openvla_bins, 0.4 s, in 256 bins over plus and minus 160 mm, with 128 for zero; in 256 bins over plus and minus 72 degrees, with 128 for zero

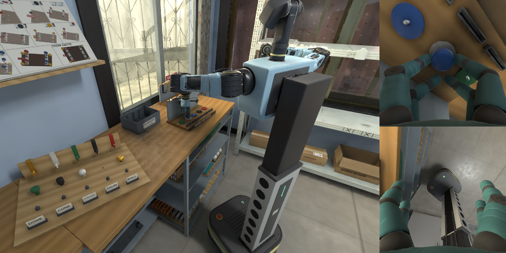R 478 -297 1275, 0 86 52, 98 11 -17, 112, tips 19 -66 131, 19 66 131, -19 66 131, -19 -66 131. L -30 -78 1328, 0 86 52, 12 51 -85, 31, tips 19 23 131, 19 -24 131, -19 -10 128, -19 11 128. Base. Camera 676, 0 -86 -52

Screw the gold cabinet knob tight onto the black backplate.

128 128 128 128 128 128 255 128 128 128 128 128 128 128 128 128 128 128 128 133 131 123 128 79 99 92 128 132 128 128 126 128 128 117 130 128 139 130 128 128 128
